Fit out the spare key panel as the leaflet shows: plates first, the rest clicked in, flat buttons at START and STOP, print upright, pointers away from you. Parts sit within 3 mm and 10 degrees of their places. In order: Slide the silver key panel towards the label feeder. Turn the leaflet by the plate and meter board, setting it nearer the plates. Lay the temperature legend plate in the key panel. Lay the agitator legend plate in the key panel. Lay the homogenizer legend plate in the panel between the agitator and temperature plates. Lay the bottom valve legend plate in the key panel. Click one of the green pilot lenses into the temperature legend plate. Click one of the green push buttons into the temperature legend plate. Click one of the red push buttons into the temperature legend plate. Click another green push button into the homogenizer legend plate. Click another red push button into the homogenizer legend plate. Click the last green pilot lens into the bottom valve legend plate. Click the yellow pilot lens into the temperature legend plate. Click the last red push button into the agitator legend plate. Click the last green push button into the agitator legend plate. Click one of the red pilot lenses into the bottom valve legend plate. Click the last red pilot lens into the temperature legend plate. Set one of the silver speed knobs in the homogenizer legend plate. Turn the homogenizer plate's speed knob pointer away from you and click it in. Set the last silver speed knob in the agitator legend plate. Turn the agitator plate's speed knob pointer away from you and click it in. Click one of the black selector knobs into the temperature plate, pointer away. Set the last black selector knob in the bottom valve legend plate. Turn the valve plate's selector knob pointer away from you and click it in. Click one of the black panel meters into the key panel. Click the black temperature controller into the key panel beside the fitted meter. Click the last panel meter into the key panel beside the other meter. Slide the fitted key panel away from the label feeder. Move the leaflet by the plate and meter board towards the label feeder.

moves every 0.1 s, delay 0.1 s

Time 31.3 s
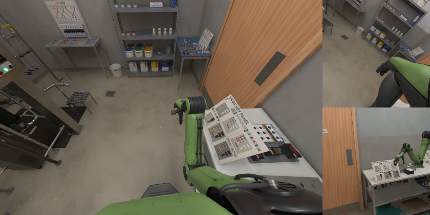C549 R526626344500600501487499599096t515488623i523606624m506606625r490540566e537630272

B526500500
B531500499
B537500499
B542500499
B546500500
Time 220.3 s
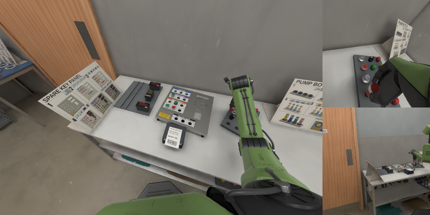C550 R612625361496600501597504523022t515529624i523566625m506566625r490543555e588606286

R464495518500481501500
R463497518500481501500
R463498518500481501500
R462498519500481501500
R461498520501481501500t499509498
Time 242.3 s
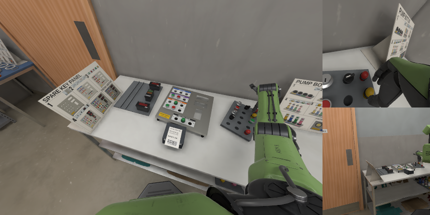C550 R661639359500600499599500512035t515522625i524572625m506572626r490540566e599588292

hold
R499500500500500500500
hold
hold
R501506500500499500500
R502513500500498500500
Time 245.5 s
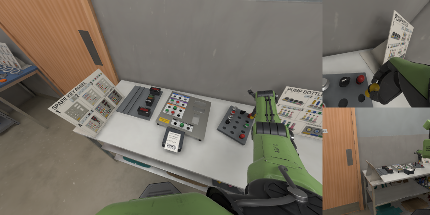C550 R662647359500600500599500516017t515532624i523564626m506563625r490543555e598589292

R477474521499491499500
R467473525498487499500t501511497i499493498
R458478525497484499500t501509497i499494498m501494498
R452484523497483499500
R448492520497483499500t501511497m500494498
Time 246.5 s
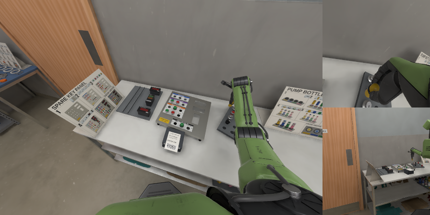C550 R621634377505600493580501560017t515531624i523563625m506563625r490543555e586601294

R444505504500485501500
R443503503501484501500t501511497
R442500503501483501500
R442496503502482501500t501512497i499495499m500494498
R442495503502482501500
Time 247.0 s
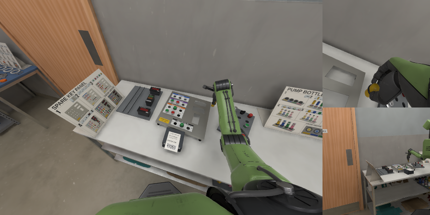C550 R589636379505600495556501583017t515531624i524563625m506563625r490543555e572612291

R442498501502482501500
R443502501502482501500
R443505500501482502500
R444509498501483502500
R447513497500484502500
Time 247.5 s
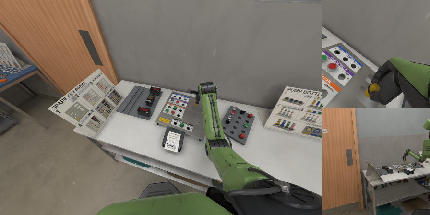C550 R559636379504600500526499597017t515531624i524563625m506563626r490543555e557619289

R454517496500487503500
R462518497500490503500
R473518497500493502500
R483516498500495501500
R491511498
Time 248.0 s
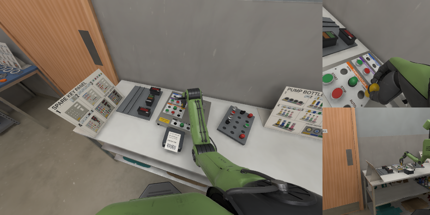C550 R540645378501600501506499600017t515531624i524563625m506563626r490543555e547623285

hold
hold
hold
R500500501500501501500
R502501502499502501500
R503503501
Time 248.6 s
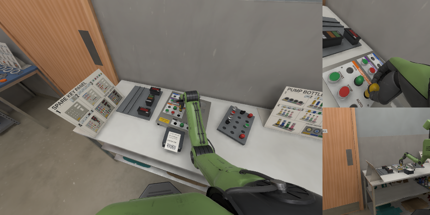C550 R538647377500600501506499600017t515531624i524563625m506563626r490543555e546623284

R502505500
R500506500
R500505500
R500506499
R500506499
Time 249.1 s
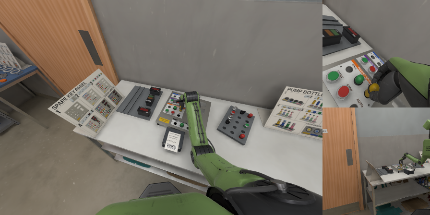C550 R539649378500600500507500600017t515531624i524563625m506563626r490543555e547623284

R500506500
R499506500
R499506499
R499505499i499494498m500493497
R500505499500499500500
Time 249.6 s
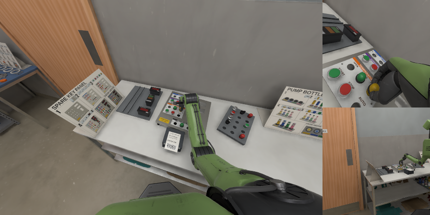C550 R539653378499600500507500600017t515531624i524563625m506563626r490543555e547624283

R500504499
hold
R499501500
hold
R500500500500500500500
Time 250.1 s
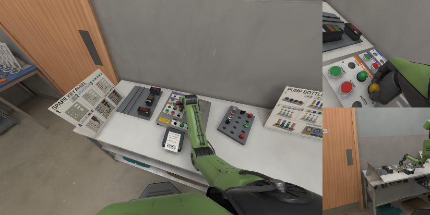C550 R539654377500600500506500600017t515531625i524563625m507563625r490543555e547624283

Rt501506499i499497500m500497499
Rt500501500i500501500m500500501
R499499500501499500500t500499500i500501500m500502500
Rt500498500i500503500m500503500
R500495499500500500500t500496499i500504499m500504499
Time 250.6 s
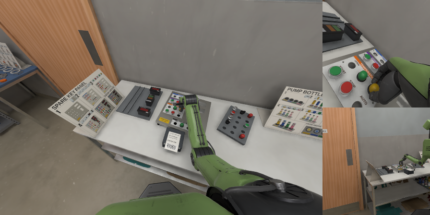C550 R538654377500600500505500600020t515529625i524565625m507564626r490543555e546625282

R500487500i500504500
R500484501t500507500i500496500m499494500r500497511
R500488501t500505500i500497500m499495500
R500494501t500505500i500495500m500495500
Rt500505500i500495500m500495500
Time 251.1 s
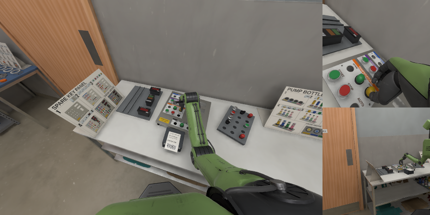C550 R538649378500600500506500600016t515532625i524564625m506562625r490540565e547624284

Ri500496500m500495500
Rt500504500i500495500m500495500
R500501500t500505500i500495500m500494500
R500503500t499505500m500495500
R500505499t499505500i500495500m500494500
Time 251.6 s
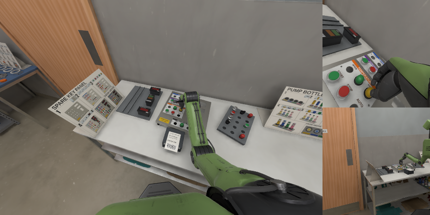C550 R538649378500600500506500600005t516537625i524558625m506556626r490540566e547624284

R500508499t500504500i500495500
R500509500i500495500
R500512499t501506498i499498499m500498499r500500499
R500514499t501510497i499498499m500497499r500501498
R500517499i499499499r500500497
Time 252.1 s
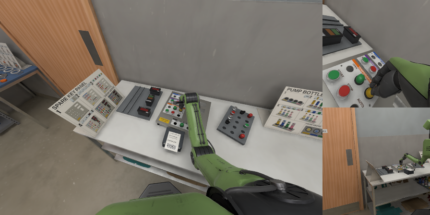C549 R539651379500600502506498600000t515540625i524551625m506550624r490540566e547624284

R500517499r500500497
Rr500500497
hold
hold
R500507499
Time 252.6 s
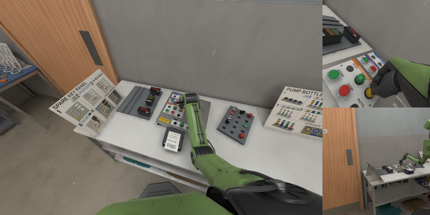C549 R539651379500600502506498600000t515541625i523551625m506550625r490540561e547624285

R500497499
R500488499r500501499
R502479499500501500500t500507497
R513475500500505499500t500500499i500503500m500503499r500500501
R527478502499509499500t500487500i501513501m500514500r500499504
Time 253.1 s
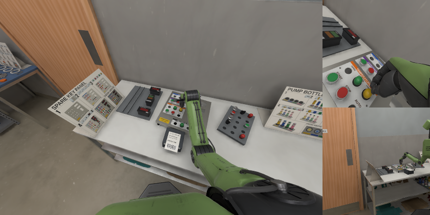C550 R539645378500600500507500600000t515543624i523552625m507551626r490541561e547623285

R541484505499512498500t500479500i501517500m501518500r500499505
R550489507499515498500t500479500i500517500m500519500
R554492506499516498500r500500502
R555492504499517498500
R555493503499517498500
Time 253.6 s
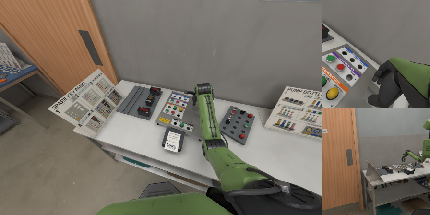C550 R563638380503600498532501595037t515521624i524572625m507573625r490540566e559618290

R555492503500517498500
R555492503500517498500
R555493502500516499500
R555492501500516499500
R555491499500517499500
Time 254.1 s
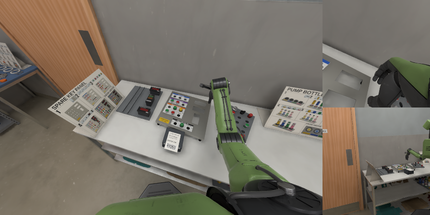C550 R594634382504600496561501579039t515520624i524573625m507574625r490540566e575608294

R555490498501517500500
R555490497501516500500
R555490495501516500500
R553490493502516500500
R550491492503515500500
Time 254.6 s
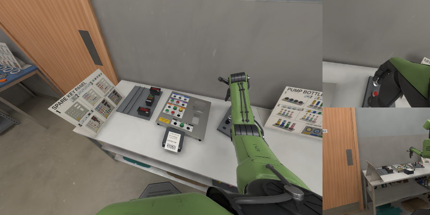C550 R620629381502600496580500559039t515520624i524573625m507574625r490540566e584599296

R545491491503513501500
R537492491502511501500
R529494492502509501500
R517497495
hold
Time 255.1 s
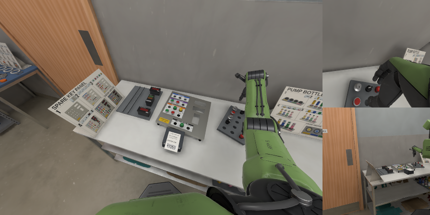C550 R640625377500600500591500541039t515520624i524573625m507574625r490540566e591589298

R500499499500500500500
hold
R499500499
R499504499e500505499
R500511500e500511499
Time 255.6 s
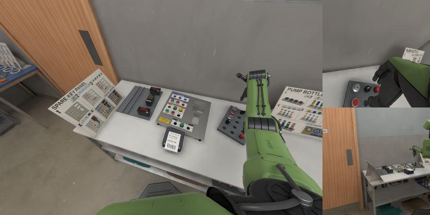C550 R641625377500600500591500541039t515520624i524573625m507574625r490540566e592589298

R500518500e500518500
R500524501e500523499
R500528500e499525499
R499527500e500525499
R499524500e500524499
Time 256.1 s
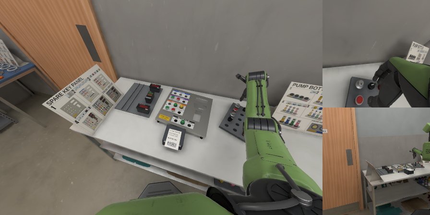C550 R641627377500600500591500541039t515520624i524573625m507574625r490540566e592588297

R500522500e500523499
R500522500e500523499
R500522500e500523499
R500522500e500523499
R500520500e500522500
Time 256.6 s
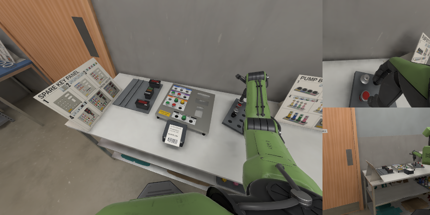C550 R641627377500600500591500541039t515520624i524573625m507574625r490540566e592588297

R500515500e501521500
R500508500
hold
hold
hold
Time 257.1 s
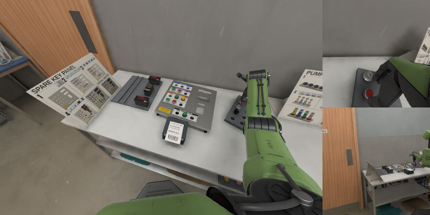C550 R641625377500600500591500541039t515520624i524573625m507574625r490540566e592589298

hold
R500502500
R500508499
R500515498500501500500
R500518498
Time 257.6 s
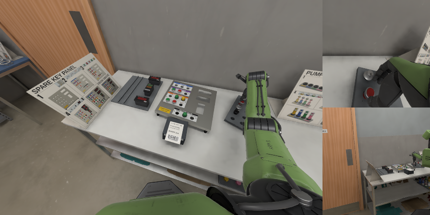C550 R641627377500600500591500541039t515520624i524573625m507574625r490540566e592589298

R500516499500500500500t500504500i500496500m500496500
R500512500500499500500t500505500i500495500
R500507501m500496500
R499503500t500504500i500495500m500496500
Rt499503500i500495500m500496500
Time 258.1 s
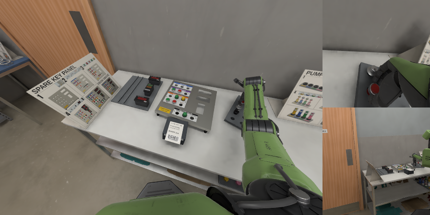C550 R641634376500600500591500541029t516525624i524568625m507569625r490540566e591591297

Rt499503500i500495500m500496500
Rt500504500i500498500m500496500
Rt500499500i500501500m500495500
Rt500503499i500497499m500499499
Rt501508498i499494499m499497499r500500498
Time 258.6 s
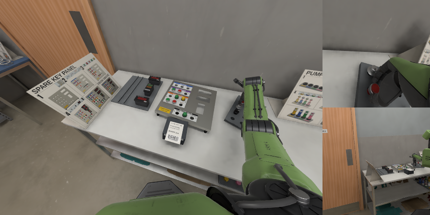C550 R641634376500600500591500541025t515525624i524565626m507565626r490540566e591591297

R500498500t501509498i499495499m499498499r500500497
R500496500t501510498m500497499
R500493500i499495498m500496498r500500497
R500491499t501510498i499494498m500495498r500500497
R500489499500501500500
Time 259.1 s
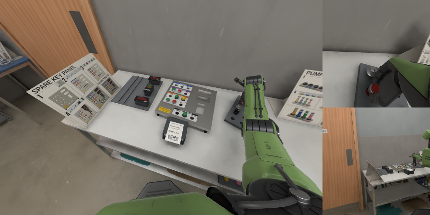C550 R641632376500600500591500541023t515527624i524564625m506565625r490540562e591591297

R500487500t501511498r500500497
R500482500
R498478501r500501497
R489475507501497500500t500512497i499493499
R478474514501493500500r500501498
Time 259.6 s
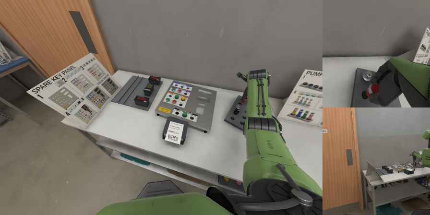C550 R640623377500600500591500540022t515527624i524564625m506565625r490541558e592589298

R466477520501488500500i499493498r500501499
R458480524500486500500t501513497m500495498r500501499
R454485525500485501500r500501499
R452488524500484501500
R450491522500484500500t502513496m500494498r500501499
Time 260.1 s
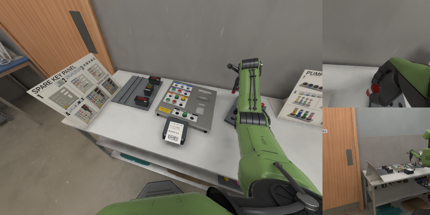C550 R618612389499600501578500563022t514527624i524564625m506565625r490542556e583588304

R449494521500484500500t502514496i499493498
R448498520500484500500
R447501519499484500500i499492498
R447503518499484501500
R447503518499484501500
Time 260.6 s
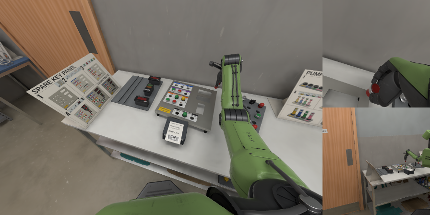C550 R594611398499600500558501581022t514528624i524564625m506565625r490543555e573590309

R448501519500483500500
R448498519501483500500
R447497518501484500500
R447497516501485500500
R447501513501485500500
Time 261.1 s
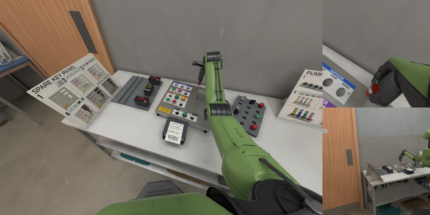C550 R567611407499600500532501595022t514528624i524564626m506565625r490543555e559588314

R449504510501485499500
R455509507500487499500
R463512505500490500500
R474515503500493500500
R484516501500496500500
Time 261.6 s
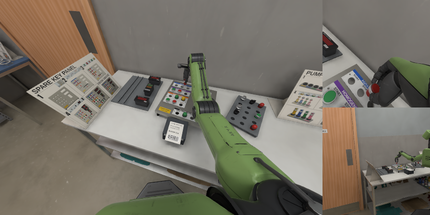C550 R543616412500600500508500600022t514528624i524564626m506565625r490543555e545587317

R492511500
hold
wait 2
R500500499500500500500
R500502500
R500503500
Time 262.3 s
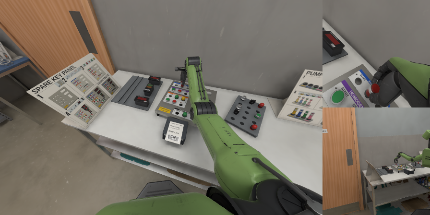C550 R541619412500600500507500600022t514528624i524564626m506565625r490543555e544588316

R500504500
R500506500
R500506500
R500506500
R500505500
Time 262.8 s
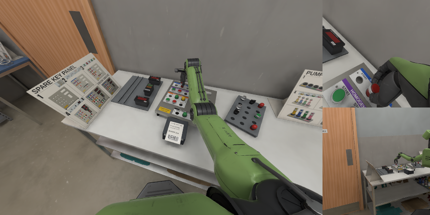C550 R541622412500600500507500600022t514528624i524564626m506565625r490543555e544589316

R500506500
R499505500
R499505500
R500505500
R500506499
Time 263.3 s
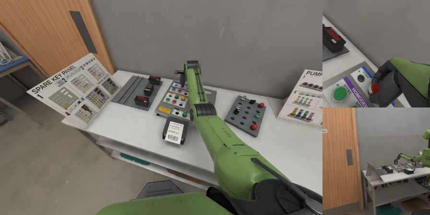C550 R541624412500600500507500600022t514528624i524564626m506565625r490543555e544589315

R500505499
hold
hold
hold
hold
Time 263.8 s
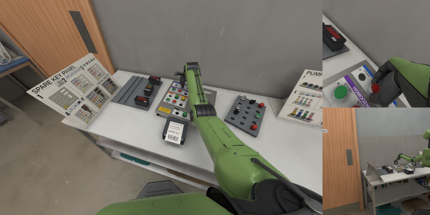C550 R541626412500600500507500600022t514528624i524564626m506565625r490543555e544590315

Rt501507499i499496499m500497499
Rt500499500i500499500m500499500
Rt500498500i500501500m500501500
R500498500t500497500i500503500m500503500
R500493500t500497500i500504500m500504500
R500487500t501505500i500498499m500499500r500497511
R501488500i500498499m500499500
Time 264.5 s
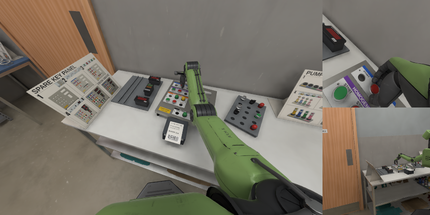C550 R541624412500600500507500600029t514524624i524568626m507569625r490543556e544589315

R501492500m500499500
Rt500504500m500501500
Rt500504500i500501500
hold
Rt500504500
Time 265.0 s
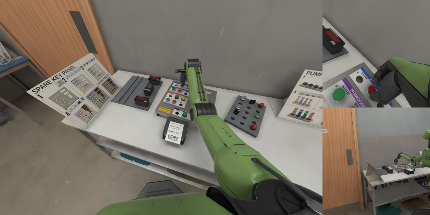C550 R541622412500600500507500600020t515533624i524566625m507568625r490540566e544589316

R500502500t500504500i500501500
R500503500
R500507500t500504500
R500509500i500501500
R500510500t500503500
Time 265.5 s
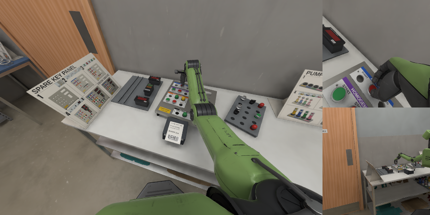C550 R541623412500600500507500600015t515538624i524567625m507568625r490540566e544589316

R500513500t500503500
R500515500t500503500i500501500
R500518501t501504500
Rt501501499m500498499
Rt502507498i499496500m500495499r500500498
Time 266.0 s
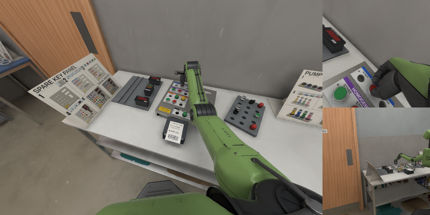C549 R541624413500600502507498600014t514539625i524568625m507568625r490540566e545589317

Rt502513495i499493499m499493498r500500497
Rt503515495i499493499m499493498r500500497
Rr500500497
R501515502r500500497
R501506502r500500497
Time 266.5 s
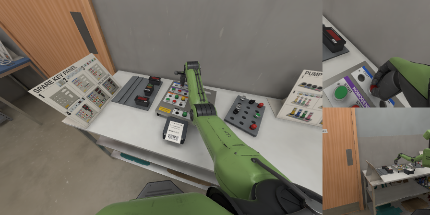C549 R541624413500600501507499600007t514541624i523561624m506564624r490540562e544589317

R501496503r500500497
R501486503r500501497
R503477502501501500500t502512495m500496498
R513473497501505501500t500498500i500503500m501502500r500500501
R525474493500509502500t499480504i501508501m501509502r500499505
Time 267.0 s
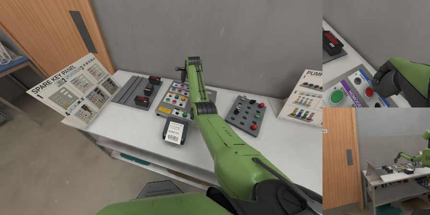C550 R543616411500600500510500600000t516551620i523562624m506561623r490541558e546587316

R538480490499514503500t499471504i501511501m501512502r500498506
R546488486498517503500t499475503m500510502r500500506
R548496482498519503500
R548499480498519503500
R547503478498519502500
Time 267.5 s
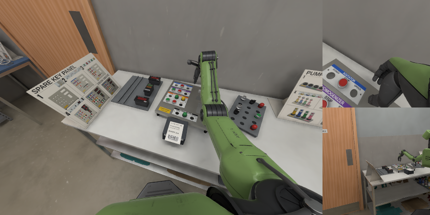C550 R565610404494600499539503592037t515521625i524573625m506573626r490540566e558590314

R546505476498519501500
R546508474498519501500
R545508474498519500500
R544507474498519500500
R543506474499519500500
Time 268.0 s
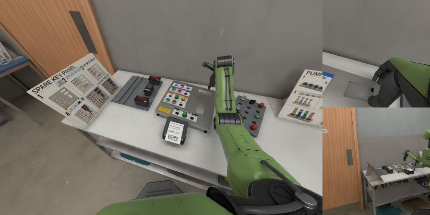C550 R587613392492600499566506575038t515520625i524573625m506573626r490540566e569595308

R543506473499519499500
R543505473499519499500
R542503475499519499500
R541502475499519499500
R541502475499519499500
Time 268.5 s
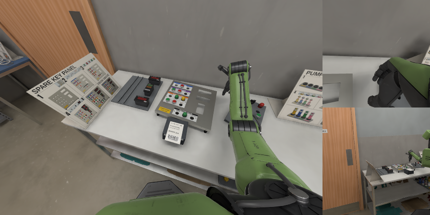C550 R611616377493600500589507545038t515520625i524573625m506573626r490540566e584596299

R540502475499519499500
R539502475499519498500
R539502474500519498500
R539503473499519498500
R538504473499519498500
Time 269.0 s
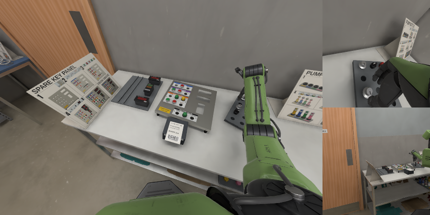C550 R630617366495600502599505514038t515520625i524573625m506573626r490540566e593594294

R536505473499519498500
R534507473499518498500
R530509474499516498500
R525511477499513498500
R518514483499510498500
